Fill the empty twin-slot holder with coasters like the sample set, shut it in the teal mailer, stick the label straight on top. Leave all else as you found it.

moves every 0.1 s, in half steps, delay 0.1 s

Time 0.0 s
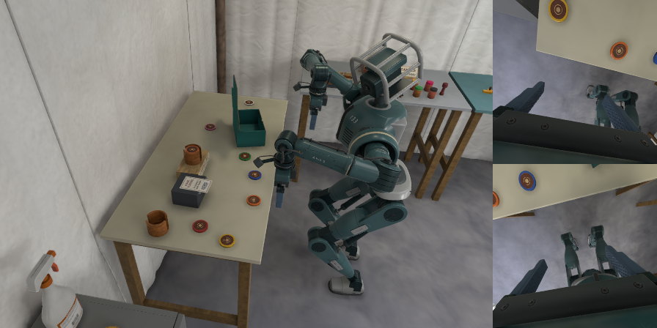C539 R575697570499600500516500599110e579659644 L535710470500600500515500599110e605668446

hold
R500496500 L500496500
R500488500e500488500 L500488500e500488500
R500478500e500476500 L500478500e500476500
R500468500e500466500 L500468500e500466500
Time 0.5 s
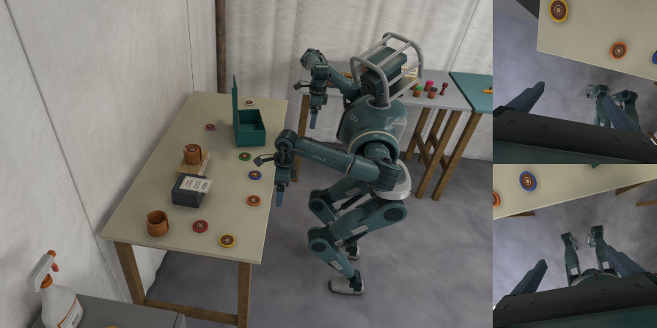C539 R575695570500600500516500599110e579656644 L535708470500600500515500599110e605665446

R500458500e500460500 L500458500e500460500
R500448500e501454498 L500448500e499454502
R500446500e503454499 L500446500e499452502
R500454500e501456498 L500454500e499456502
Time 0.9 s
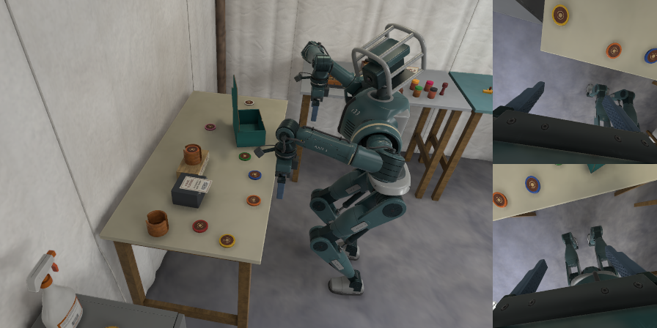C539 R575684570499600500516500599110e580647643 L535697470500600500515500599110e605656447

R500460500e500458500 L500458500e500458500
R500464500e499460502 L500462500e500460500
R500460500e500460500 L500462500e500460500
R500460500e500460500 L500462500e500460500
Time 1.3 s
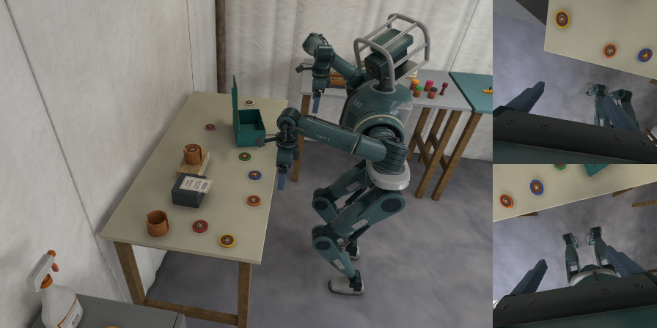C539 R575676570499600500516500599110e580638643 L535688470500600500515500599110e605647447

R500458500e500460500 L500460500e500460500
R500462500e500460500 L500460500e500460500
R500460500e500460500 L500460500e500460500
R500462500e500460500 L500462500e500460500
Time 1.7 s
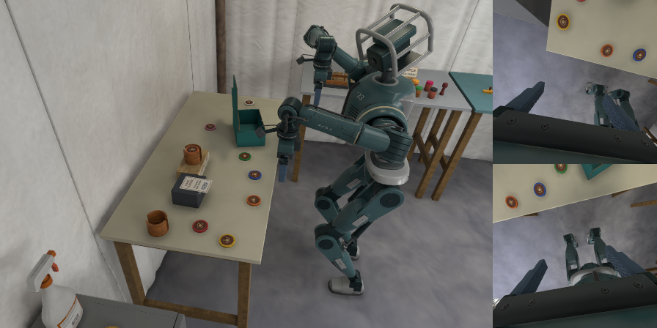C539 R575667570499600500516500599110e580629643 L535680470500600500515500599110e605638447

R500460500e500460500 L500460500e500460500
R500462500e500462500 L500460500e500460500
R500462500e500462500 L500462500e500462500
R500462500e500462500 L500462500e500462500
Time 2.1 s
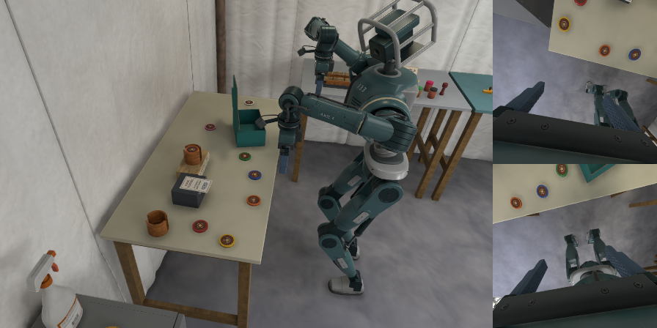C539 R575658570499600500516500599110e580621643 L535671470500600500515500599110e605629447

R500462500e500462500 L500462500e500462500
R500462500e500462500 L500464500e500462500
R500464500e500462500 L500464500e501464498
R500470500e497464501 L500468500e499466497
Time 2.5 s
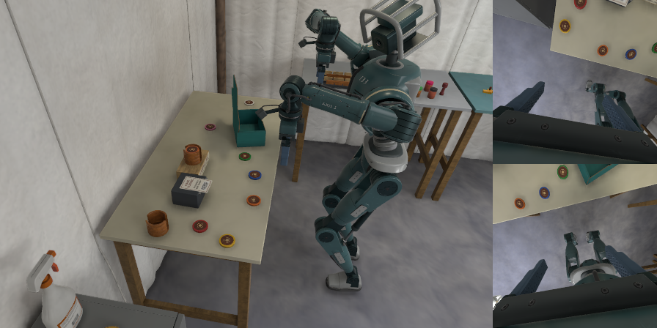C539 R575650570499600500516500599110e580613643 L535663470500600500515500599110e605621447

R500478500e496470503 L500478500e500472496
L500490500
L500498500
hold
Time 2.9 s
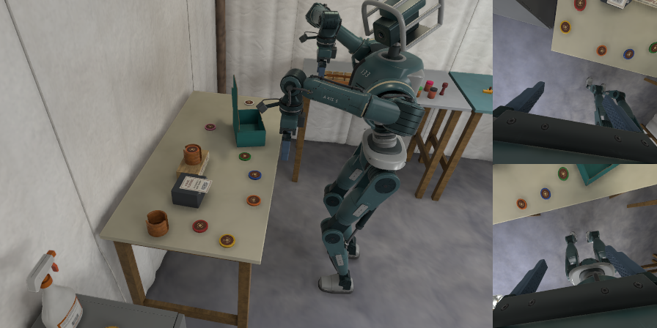C539 R575648570499600500516500599110e579609644 L535661470501600500515500599110e605618446

hold
hold
R500498500 E499500
E486505
E459516
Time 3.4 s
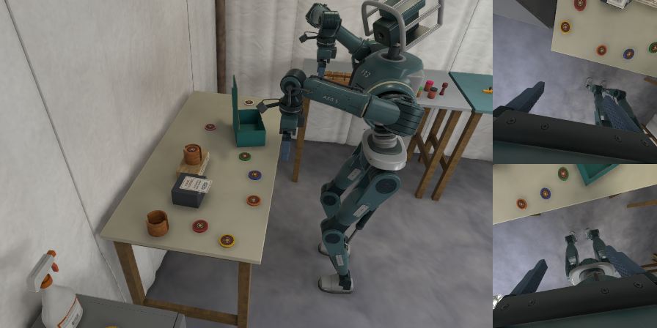C539 R575648570499600500516500599110e579609644 L535660470500600500515500599110e605618446

E425529
E399539
E389542
E399538
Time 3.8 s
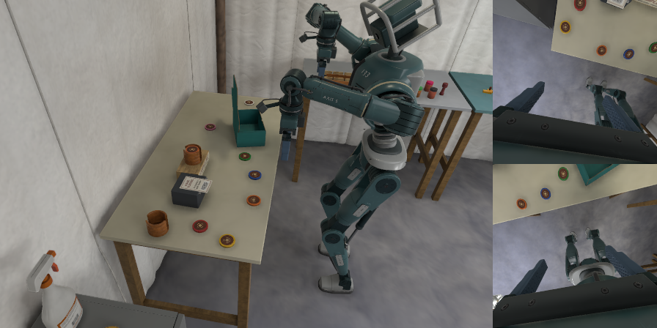C539 R575648570499600500516500599110e579609644 L535660470500600500515500599110e605618446

E428527
hold
hold
hold
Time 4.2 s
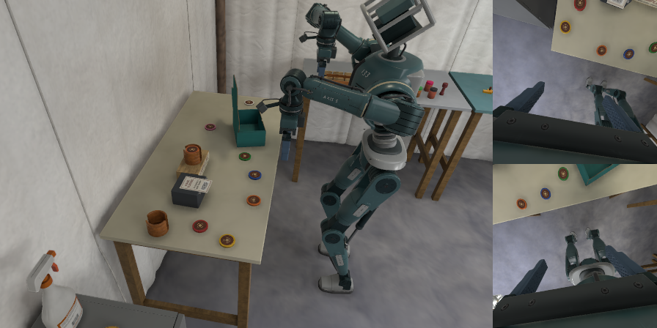C539 R575648570499600500516500599110e579609644 L535660470500600500515500599110e605618446

hold
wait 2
R502500500498502498468 L500502500500500500468
R507498503491506493500 L503508504500504500500
R515494506482514487500 L507518507500512500500
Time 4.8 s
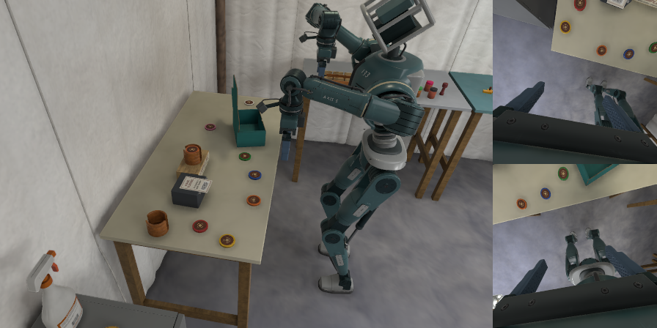C539 R576648570500600498517502599103e579610645 L535661470500600500515500599110e605618446

R529484504465526473500 L514534512500520500500
R540468500447536458500 L519550517500528502500
R541440494431544444500 L521564521500534502500
R537408490421548437500e524574603 L524572523500534500500
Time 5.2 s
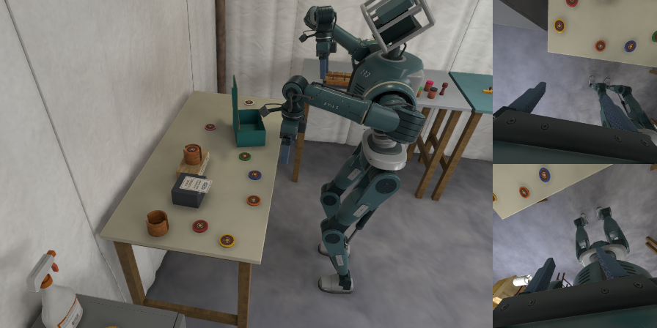C539 R582642570520592466540524589078e580620662 L538669472500600500531500595096e607626443

R526374496417548432500e535572596 L524578523500534500500
R511348508414548430500e542576589 L524584523500536500500
R492334530416544430500e549570579 L523590521500536500500
R476330554416542430500 L523594521500534500500
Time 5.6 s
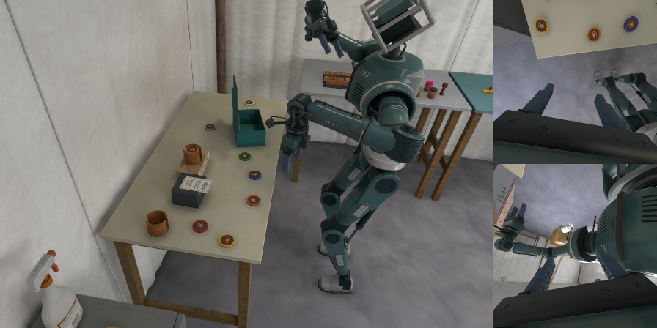C539 R586614571532539414581536546078e589635681 L543687477500600500555500584078e609640439

R462334581418540432500 L523596521500532500500
R450344605420538431500 L521596521500530500500
R437366625422536431500 L519594519500528502500
R425392639427536433500 L519588515500526502500e513562504
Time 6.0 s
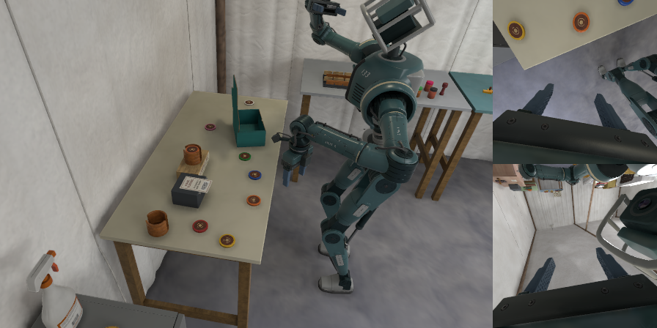C539 R577580590507472404600503506078e603647694 L548708481500600500573500569078e611655439

R416424651431538434500 L514566512500518500500e509558507
R411454658433538434500 L507542509500512500500e505538505
R407494654441538432500 L503518504
R404530649447538431500
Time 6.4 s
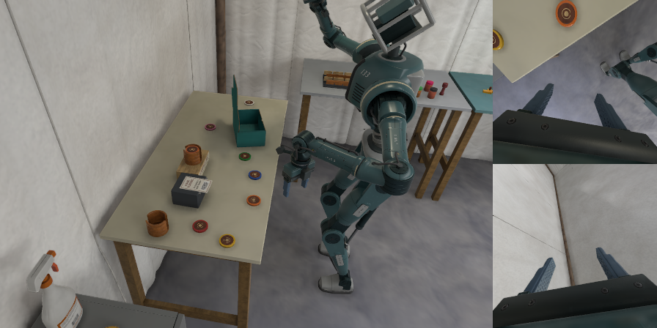C539 R559567622460438433588454490078e622650702 L550721483500600500581500559078e612664440

R410566638455538432500
R415598627461538429500
R427626613464536427500
R440646594466532426500
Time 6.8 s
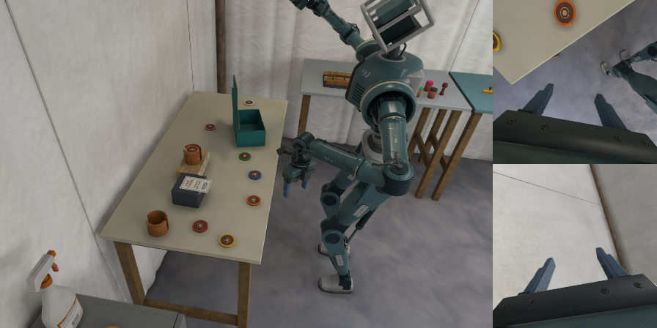C539 R541583651417454468550414493078e642646705 L551721483500600500581500559078e612664440

R457662574462526427500
R472670557458524428500
R491678546458524428500
R510684537460524427500
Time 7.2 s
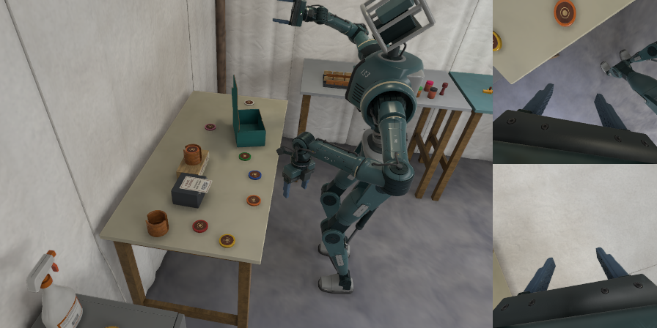C539 R533618666400500493499401515078e649646705 L551721483500600500581500559078e612663440

R531688530464524427500
R548686521467524428500
R565686514468524428500
R580680508472526427500
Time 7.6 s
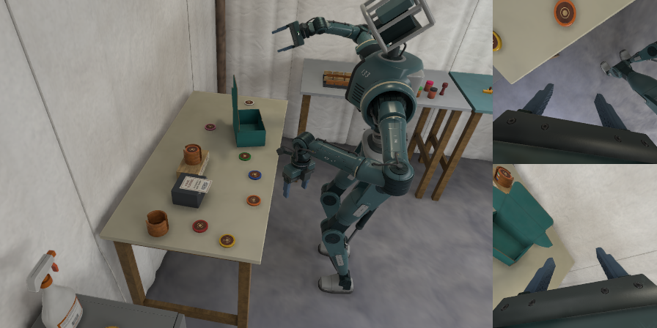C539 R541658672414550503456421544078e653647705 L551721483500600500581500559078e612663440

R596672503476526427500
R605660498479526428500
R613648495481526430500
R616636492483526432500
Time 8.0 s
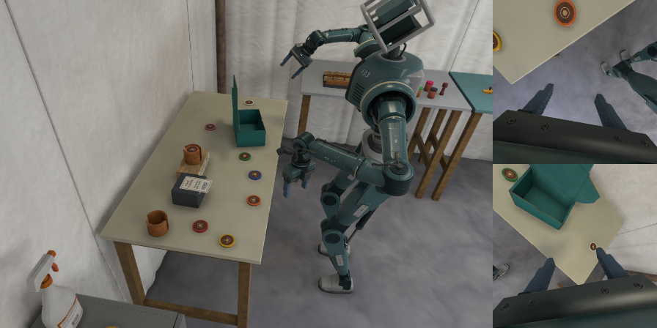C539 R561694672452587504435461566078e655647705 L551721483500600500581500559078e612663440

R610614491486524439500
R598594491490522449500
R570564493494516462500
R544540497498510474500
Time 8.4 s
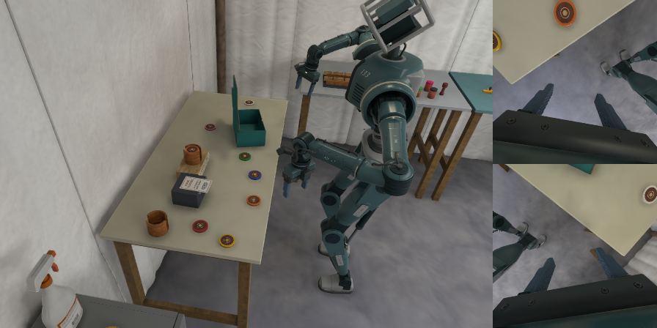C539 R584717670492600501439495579078e653648705 L551721483500600500581500559078e612663440

R520518499
R506506499499502496500
hold
R498498500
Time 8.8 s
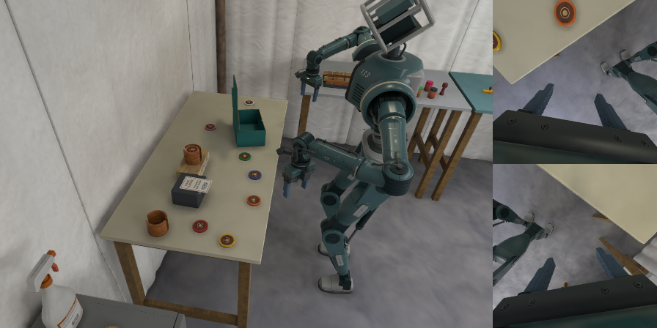C539 R588721670500600500441500581078e652649705 L551721483500600500581500559078e612663440

hold
hold
L492504513500502500497
L483512531500506500497
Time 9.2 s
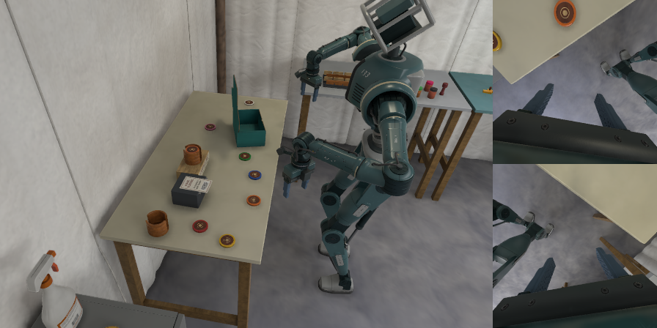C539 R588720670500600500441500581078e652649705 L550721484500600500581500559076e611664440

L470520553500508500500
L461528573500512500500
L453530586500514500500
L451530591500516502500
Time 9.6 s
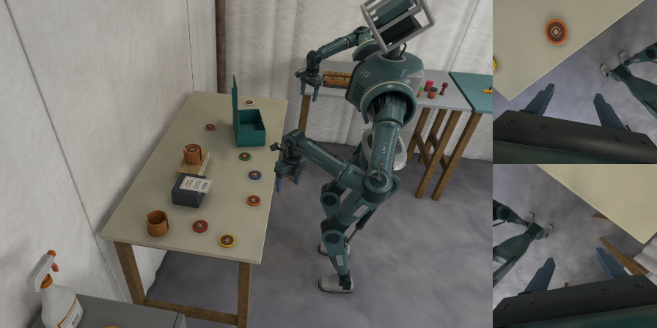C539 R587720670500600500441500581078e652649705 L542727498501600500585499552075e599683451

L450532593500516502500
L451534591500514502500
L449534591500514500500
L451534591500516500500
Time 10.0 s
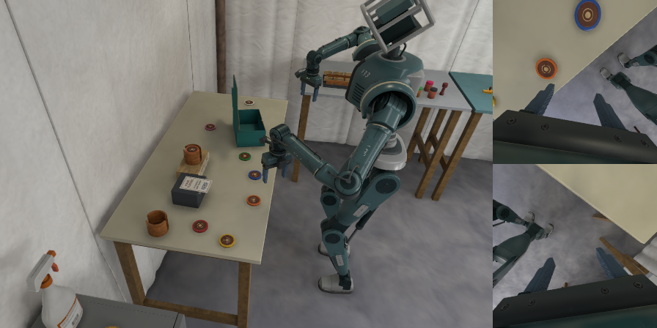C539 R587720670500600500441500581078e652649705 L532734517501600500591499542075e585695468

L451534591500516502500
L451534591500514502500
L453534588500514502500
L454532584500514502500
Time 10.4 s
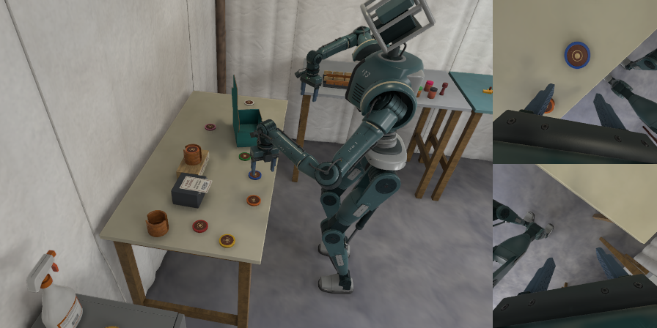C539 R587720670500600500441500581078e652649705 L521742537500600500595500531075e574698486

L465524564500512502500
L476516542
L487508520502502500500
hold
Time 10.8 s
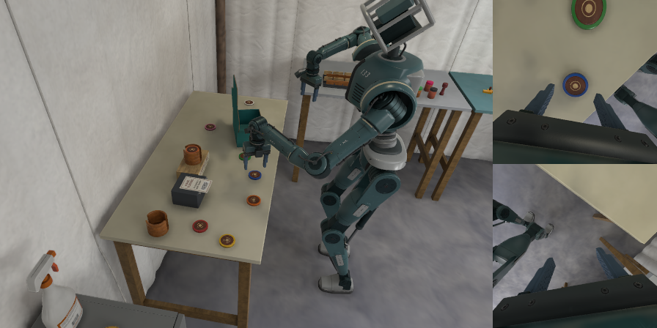C539 R587721670500600500441500581078e652649705 L516746547500600500597500526075e569698496

hold
hold
L504510497
L507522495498500502500
